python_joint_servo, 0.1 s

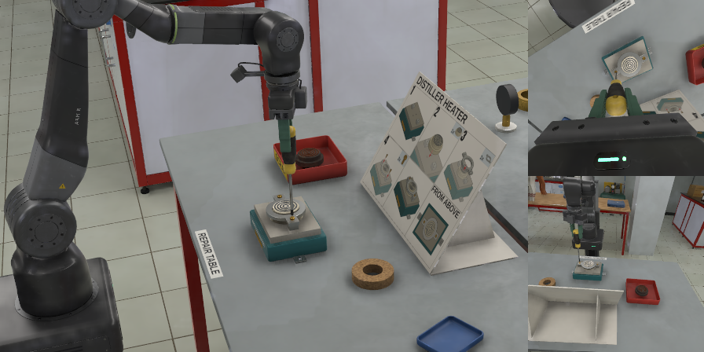R joints -10 27 75 0 78 32, 560 23 257, 0 1 -100, 37 93 1, 31. Torso joints 421. Base. Camera 161 -1527 1007, 19 87 -46, 96 -25 -7
arm.servo_j([-0.174, 0.479, 1.303, 0.007, 1.358, 0.554])
arm.gripper.move(0.031)
torso.move(0.421)
base.move(0.000, 0.000, 0.000)

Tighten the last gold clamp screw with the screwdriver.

arm.servo_j([-0.174, 0.481, 1.300, 0.006, 1.365, 0.056])
arm.gripper.move(0.000)
